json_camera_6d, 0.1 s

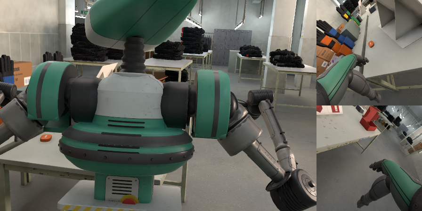R 298 126 1185, -5 95 30, -8 -31 95, 96, tips 15 -12 123, 21 105 125, 4 106 126, -13 107 122, -27 101 104. L -523 102 1211, -6 95 30, 14 30 -94, 96, tips 15 12 123, 21 -106 124, 4 -107 125, -13 -107 122, -28 -104 102. Base. Camera 1305, 5 -98 -21
{"right": {"position": [0.298, 0.126, 1.185], "rotation": [-0.996, -0.023, -0.089, -0.078, -0.307, 0.949], "gripper": 0.096, "thumb": [0.015, -0.012, 0.123], "index": [0.021, 0.105, 0.125], "middle": [0.004, 0.106, 0.126], "ring": [-0.013, 0.107, 0.122], "little": [-0.027, 0.101, 0.104]}, "left": {"position": [-0.523, 0.102, 1.211], "rotation": [0.988, 0.016, 0.152, 0.140, 0.302, -0.943], "gripper": 0.096, "thumb": [0.015, 0.012, 0.123], "index": [0.021, -0.106, 0.124], "middle": [0.004, -0.107, 0.125], "ring": [-0.013, -0.107, 0.122], "little": [-0.028, -0.104, 0.102]}, "base": [0.000, 0.000, 0.000]}

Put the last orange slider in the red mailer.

{"right": {"position": [0.299, 0.126, 1.185], "rotation": [-0.996, -0.024, -0.090, -0.078, -0.306, 0.949], "gripper": 0.096, "thumb": [0.015, -0.012, 0.123], "index": [0.021, 0.105, 0.124], "middle": [0.004, 0.106, 0.126], "ring": [-0.013, 0.107, 0.122], "little": [-0.028, 0.105, 0.102]}, "left": {"position": [-0.523, 0.102, 1.211], "rotation": [0.988, 0.017, 0.152, 0.140, 0.303, -0.943], "gripper": 0.096, "thumb": [0.015, 0.012, 0.123], "index": [0.021, -0.106, 0.124], "middle": [0.004, -0.106, 0.125], "ring": [-0.013, -0.106, 0.122], "little": [-0.028, -0.105, 0.102]}, "base": [0.003, 0.025, -0.046]}
